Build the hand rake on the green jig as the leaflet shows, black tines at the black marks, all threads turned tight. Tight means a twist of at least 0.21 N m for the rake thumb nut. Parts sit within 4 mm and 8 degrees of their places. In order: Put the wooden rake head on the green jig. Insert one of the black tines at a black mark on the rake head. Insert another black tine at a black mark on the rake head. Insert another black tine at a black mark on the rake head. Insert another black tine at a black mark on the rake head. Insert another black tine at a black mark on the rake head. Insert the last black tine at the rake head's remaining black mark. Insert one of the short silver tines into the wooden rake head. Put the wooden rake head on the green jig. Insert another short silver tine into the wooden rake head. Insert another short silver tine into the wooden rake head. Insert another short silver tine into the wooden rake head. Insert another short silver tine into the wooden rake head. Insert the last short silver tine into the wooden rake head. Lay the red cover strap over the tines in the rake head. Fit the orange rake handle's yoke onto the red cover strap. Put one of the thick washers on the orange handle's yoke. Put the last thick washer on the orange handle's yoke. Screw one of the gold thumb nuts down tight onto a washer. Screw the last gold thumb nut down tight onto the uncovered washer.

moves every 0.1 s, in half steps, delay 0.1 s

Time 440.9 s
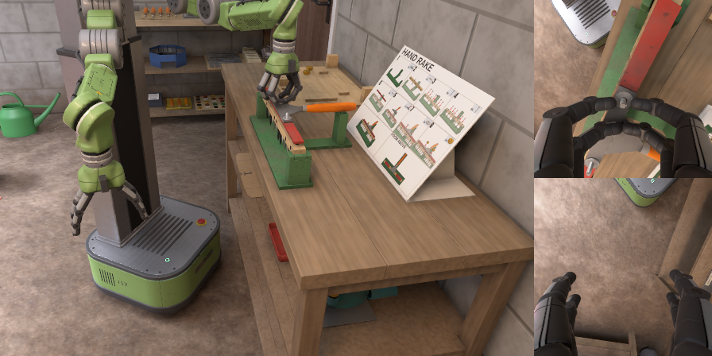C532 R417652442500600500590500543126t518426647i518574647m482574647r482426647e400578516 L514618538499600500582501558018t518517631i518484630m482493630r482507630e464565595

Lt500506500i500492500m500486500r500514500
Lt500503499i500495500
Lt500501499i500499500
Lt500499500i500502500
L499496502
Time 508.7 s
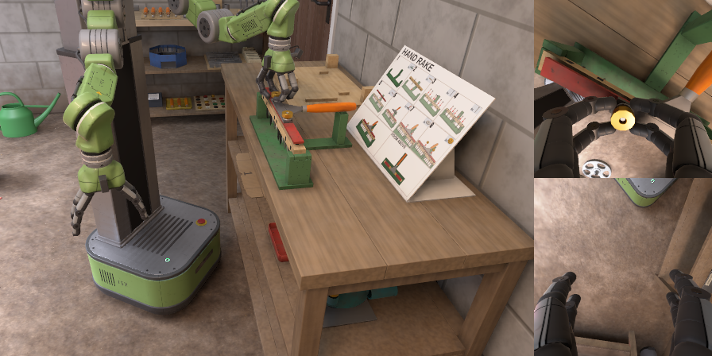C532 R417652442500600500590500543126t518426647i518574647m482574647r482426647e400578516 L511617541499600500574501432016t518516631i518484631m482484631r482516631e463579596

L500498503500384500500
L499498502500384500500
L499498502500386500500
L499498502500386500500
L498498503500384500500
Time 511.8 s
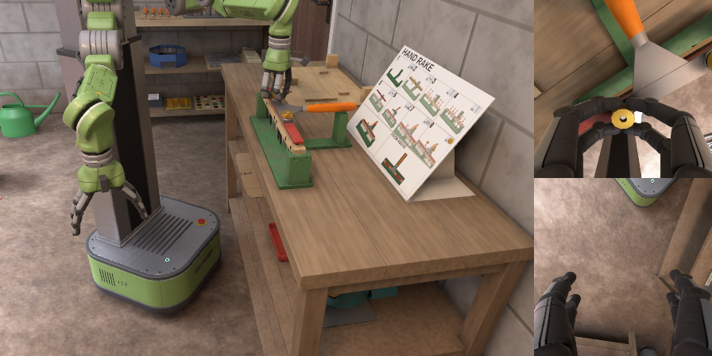C532 R417652442500600500590500543126t518426647i518574647m482574647r482426647e400579516 L512616541500600500463500407001t518509630i518492631m482492630r482508631e460553599

L499498502500546500500t500493496i500511493m500512493r500488493
L499496502500576500500
L499496502500598500500
L499496502498610499500i500510494
L499498502498612499500
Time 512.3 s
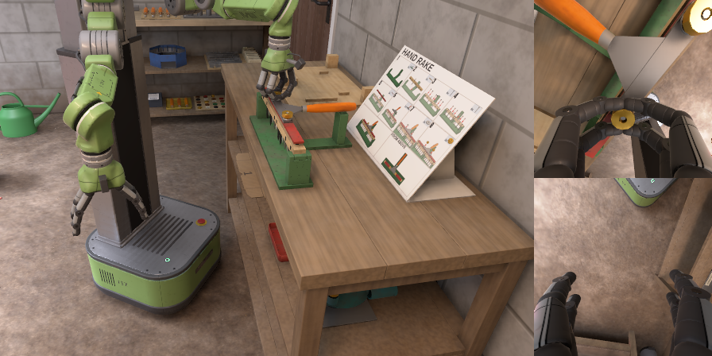C532 R417652442500600500590500543126t518426647i518574647m482574647r482426647e400578516 L512617541500600500423500436000t518506629i518495629m482494629r482506630e460556599

L499498502500612500500
L498498503500612500500
L499498502500614500500
L499498502500612500500
L498496503500612500500
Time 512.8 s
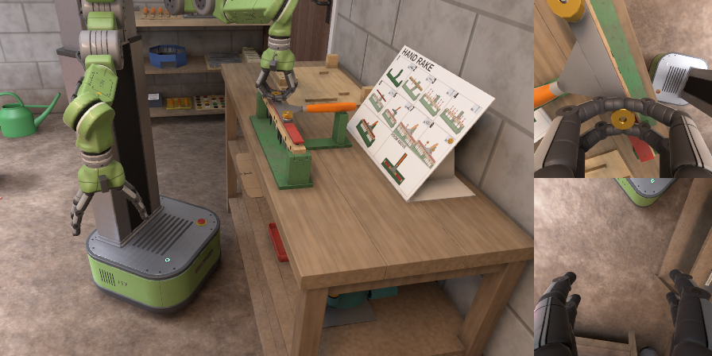C532 R417652442500600500590500543126t518426647i518574647m482574647r482426647e400578516 L512617541500600500405500531000t518506629i518495629m482494629r482506630e460560599

L498498503500612500500
L500498503500614500500
L498496503500614500500
L499498504500612500500
L500498503500612500500
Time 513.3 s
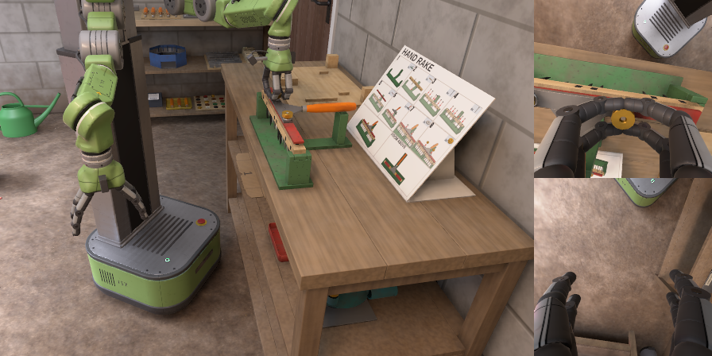C532 R417652442500600500590500543126t518426647i518574647m482574647r482426647e400578516 L512617541500600500476500597000t518506629i518495629m482494630r482506630e460564599

L499496502500612500500
L500498503500612500500
L500498503500612500500
L500498503500612500500
L499498502500612500500
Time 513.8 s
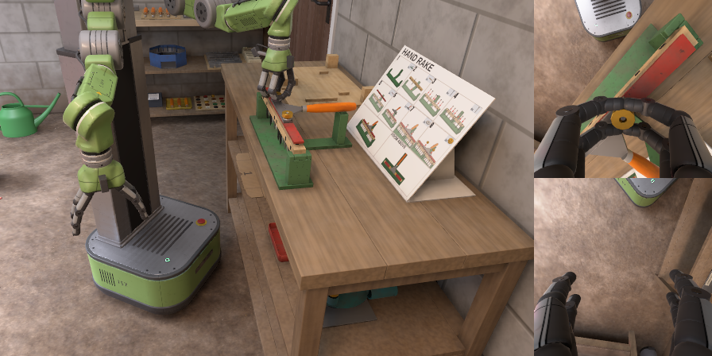C532 R417652442500600500590500543126t518426647i518574647m482574647r482426647e400578516 L512617541500600500569500572000t518506629i518495629m482494630r482506630e461569598

L499496502500614500500
L499498502500614500500
L500498503500612500500
L499498502500612500500
L499498502500612500500
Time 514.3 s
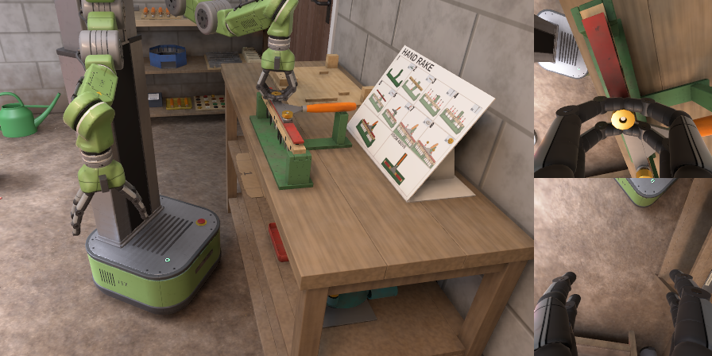C532 R417652442500600500590500543126t518426647i518574647m482574647r482426647e400578516 L512617541500600500598500480000t518506629i518495629m482494630r482506630e462573597

L499498502500612500500
L499498502500608500500t500494496r500488493e502504497
L499498502500590500500t500497498i500505497m500507496r500493496
L499498502500562500500t500504500i500497500m500498499r500502499
L499498502500514500500t500508502i500491502m500492501r500508501
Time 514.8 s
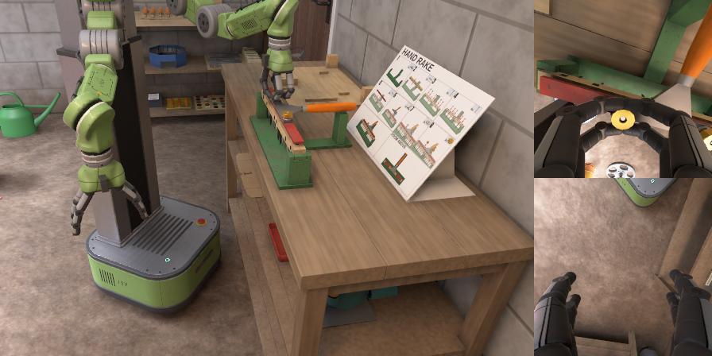C532 R417652442500600500590500543126t518426647i518574647m482574647r482426647e400578516 L512617541500600500541500409000t518506629i518495629m482494630r482506630e462576597

L498498503500466500500t500508502i500491502m500491501r500509501
L499498504500424500500t500507501i500491501m500491501r500509501
L499500504500398500500t500503501i500493501
L498498503500386500500t500501500i500497500m500499500r500502500
L498498503500384500500t500499500i500501500m500501500r500499500
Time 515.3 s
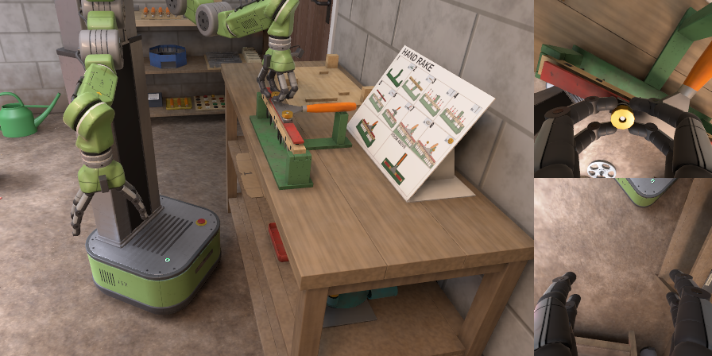C532 R417652442500600500590500543126t518426647i518574647m482574647r482426647e400578516 L512617541500600500570500429015t518516631i518484631m482484631r482516631e462574597

L499498502500384500500
L500500503500384500500
L500500503500386500500
L499498502500384500500
L498498503500384500500
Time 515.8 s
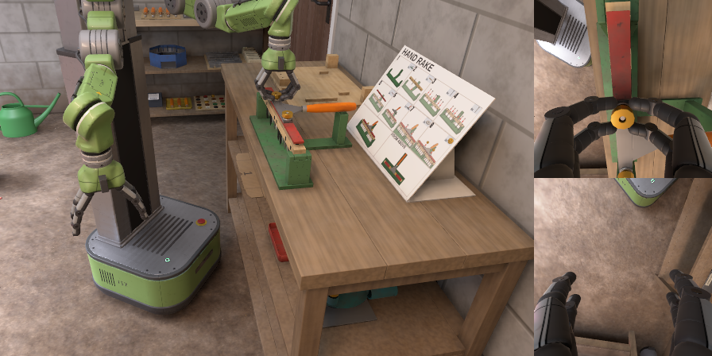C532 R417652442500600500590500543126t518426647i518574647m482574647r482426647e400578516 L512617541500600500597500524014t518515631i518485631m482485630r482515631e461568598

L498498503500384500500
L499500504500386500500e500488500
L499498502500386500500
L499498502500384500500e500492500
L499498502500384500500
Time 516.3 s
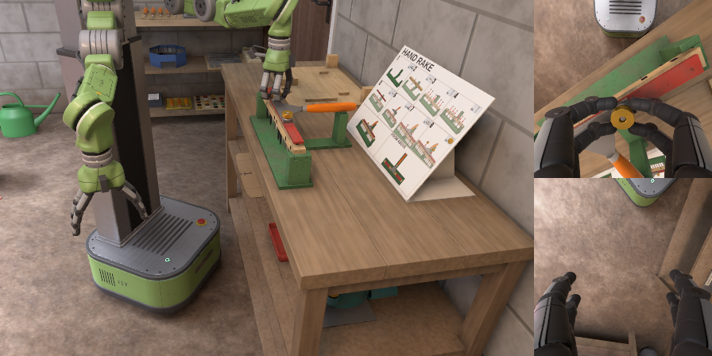C532 R417652442500600500590500543126t518426647i518574647m482574647r482426647e400578516 L512617542500600500529500596014t518515631i518485631m482485630r482515631e461564599

L499500504500384500500e500498500
L500498503500384500500
L499498502498384499500
L499496502498384499500
L498500503500386500500
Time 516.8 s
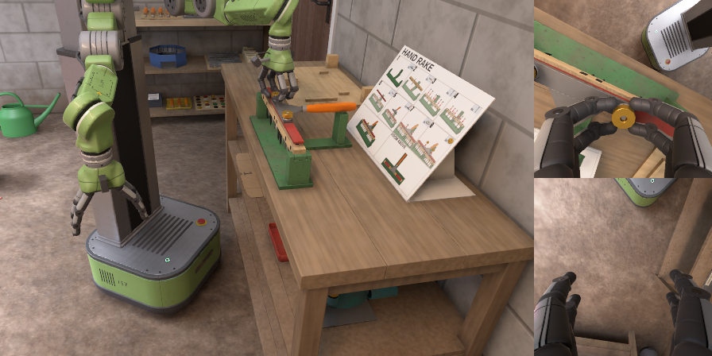C532 R417652442500600500590500543126t518426647i518574647m482574647r482426647e400579516 L512616541500600500432500573014t518515631i518485631m482485630r482515631e460561599

L499498502500384500500
L498498503500384500500
L498498503498386499500
L500498503498386499500
L500500503500384500500
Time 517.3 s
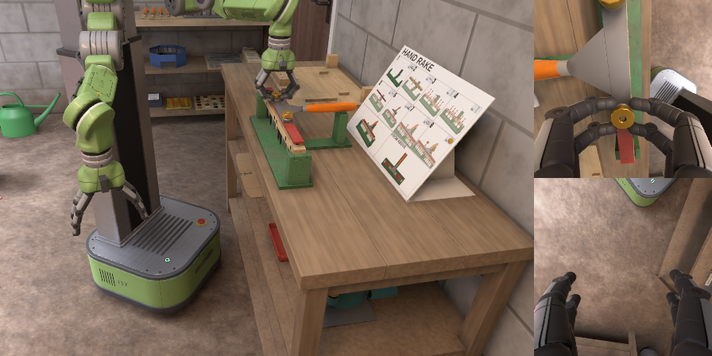C532 R417652442500600500590500543126t518426647i518574647m482574647r482426647e400579516 L511617541500600500402500479014t518515631i518485631m482485630r482515631e460555599

L500498503500384500500
L499498502500388500500t500498500i500503500m500503500r500497500
L498498503500408500500t500495500i500505500m500505500r500495500
L498500503500432500500i500505500r500495500
L498500503500462500500t500496500i500505500m500505500r500495500
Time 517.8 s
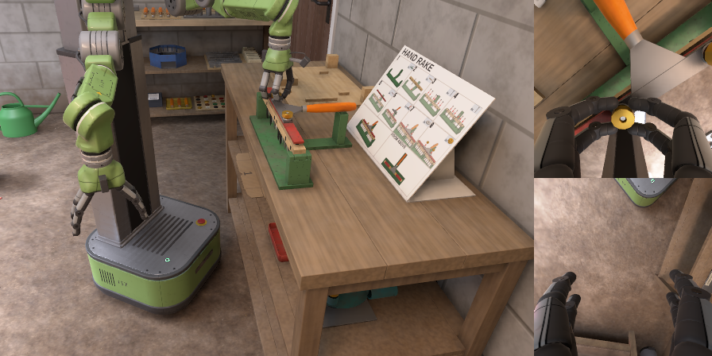C532 R417652442500600500590500543126t518426647i518574647m482574647r482426647e400579516 L512617541500600500462500407010t518513631i518487631m482487631r482513631e460554599

Lt500499500i500505500m500505500r500495500
Lt500500499i500502499m500502499r500498499
Lt500497497i500507496m500506496r500494496
L499500502500504500500t500493495i500511492m500510493r500489492
L499498502500524500500i500512492m500511493r500488492
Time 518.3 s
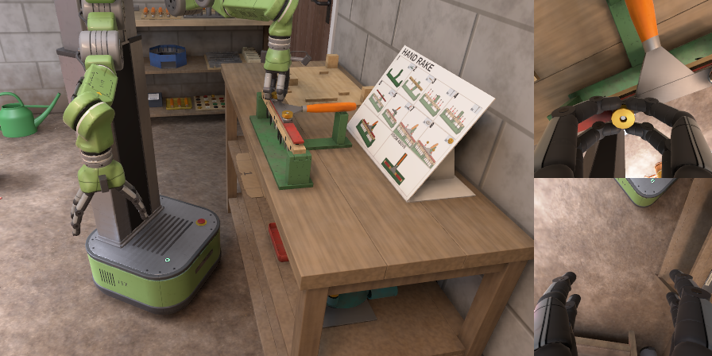C532 R417652442500600500590500543126t518426647i518574647m482574647r482426647e400579516 L512617541500600500478500402004t518510630i518491631m482491631r482510631e460554599

L499496502498548499500t500493496r500488493
L499496502498578499500t500494497i500510495m500510494r500490495
L499496502498602499500
L499496502500614500500i500509496m500509496r500491496
L499496502500614500500t500494497i500510495m500510495r500490495
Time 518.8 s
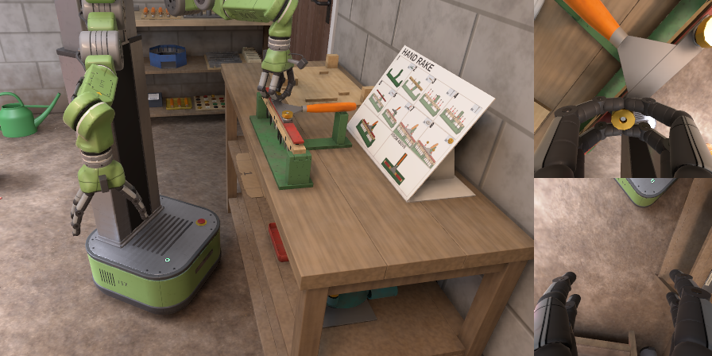C532 R417652442500600500590500543126t518426647i518574647m482574647r482426647e400579516 L512617541500600500432500426000t519507629i518494629m482494629r482506629e460556599

L499496502500614500500i500511494m500511494r500489494
L499498502500616500500t500493496
L499498502500616500500
L498498503500616500500
L498498503500616500500
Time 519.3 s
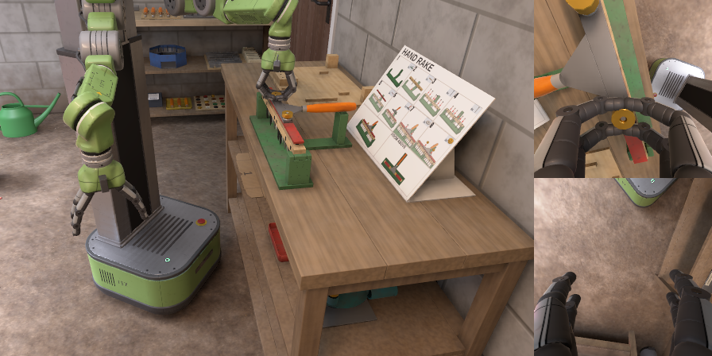C532 R417652442500600500590500543126t518426647i518574647m482574647r482426647e400579516 L512617541500600500402500520000t519506629i518495629m482495629r482505629e460560599

L499498502500616500500
L498498503500616500500
L498496503500616500500
L499498502500616500500
L499498502500616500500
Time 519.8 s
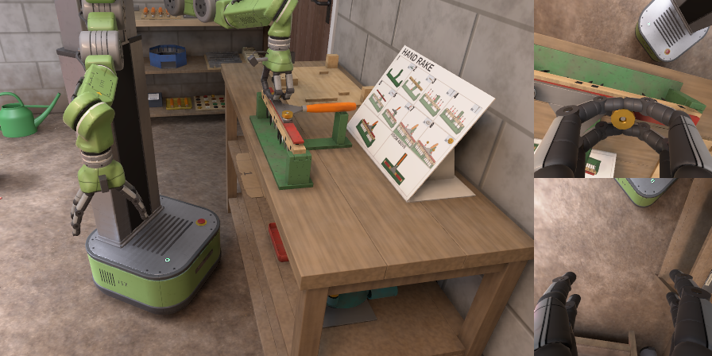C532 R417652442500600500590500543126t518426647i518574647m482574647r482426647e400579516 L512617541500600500467500595000t519506629i518495629m482495629r482505629e460565599

L499498504500616500500
L499498504500616500500
L500498503500616500500
L500498503500616500500
L500498503500616500500
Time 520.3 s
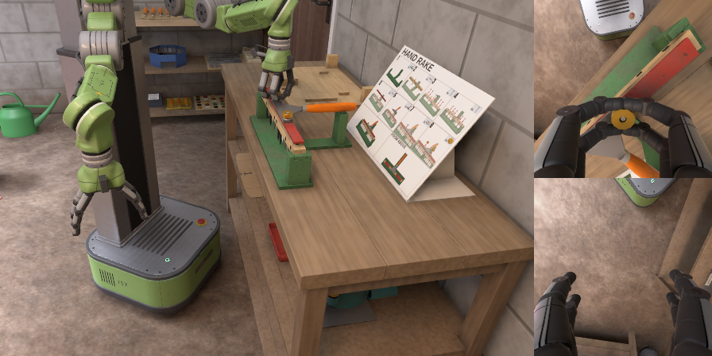C532 R417652442500600500590500543126t518426647i518574647m482574647r482426647e400579516 L512617541500600500565500576000t519506629i518495629m482495629r482505629e461570598

L500498503500616500500
L500498503500616500500
L499498502500616500500
L499498502500616500500
L500498503500614500500
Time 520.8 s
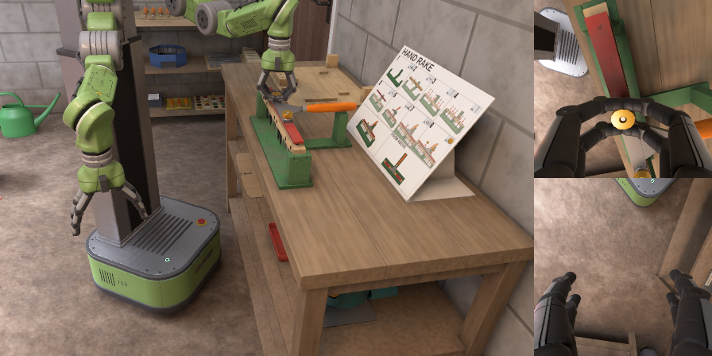C532 R417652442500600500590500543126t518426647i518574647m482574647r482426647e400579516 L511617541500600500598500482000t519506629i518495629m482495629r482505629e462574597

L500498503500616500500e501504498
L500498503500612500500i500511494m500511494r500489494
L499498502500592500500t500497498i500506496m500506496r500494496
L499498502500564500500t500504500i500497500m500498499r500502500
L499498502500514500500t500508501i500491501m500492501r500508501
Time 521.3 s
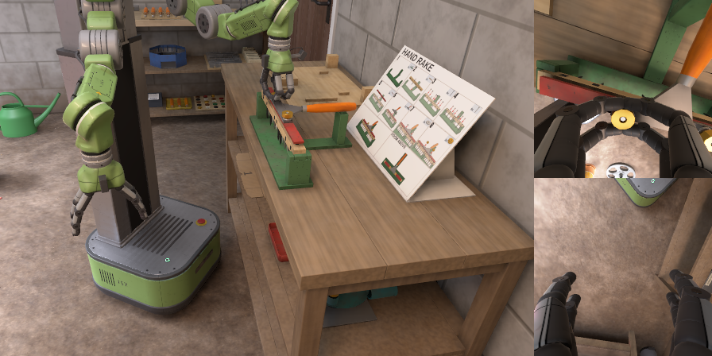C532 R417652442500600500590500543126t518426647i518574647m482574647r482426647e400578516 L512617541500600500541500409000t519506629i518495629m482495630r482505629e462577597

L500498503500466500500t500509501i500491501m500491501r500509501
L499498504500424500500t500507501i500491501m500491501r500510501
L498498503500398500500t500503500i500494501m500493500r500507501
L498498503498386499500t499500500i500497501m500498500r500503501
L498500503498384499500t500499500i500501500m500501500r500499500
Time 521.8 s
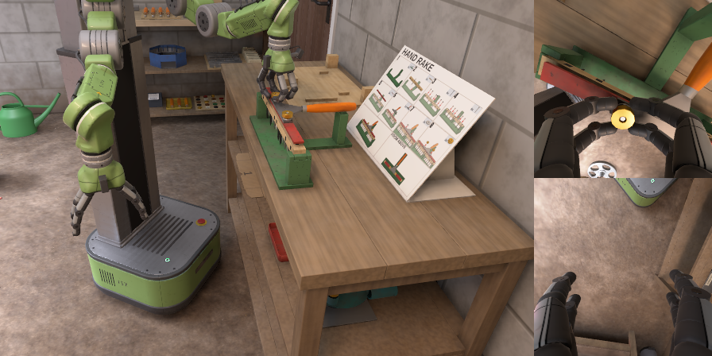C532 R417652442500600500590500543126t518426647i518574647m482574647r482426647e400578516 L512617541500600501570501429015t519515630i518484630m482484630r482516630e462574597

L499500502500384500500r500498500
L499498502500384500500
L499498502500384500500
L498500503500386500500
L500498503500386500500
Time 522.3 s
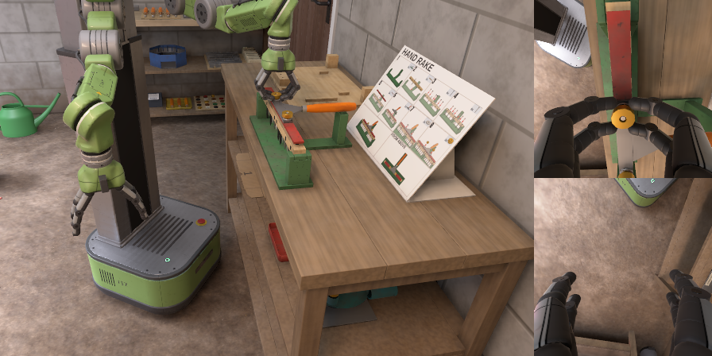C532 R417652442500600500590500543126t518426647i518574647m482574647r482426647e400578516 L512617541500600500597500524014t519515630i518485631m482485630r482515630e461569598

L500498503498384499500
L499498502498384499500
L498500503500384500500
L499498502500386500500e501492498
L499498502500386500500e500500500
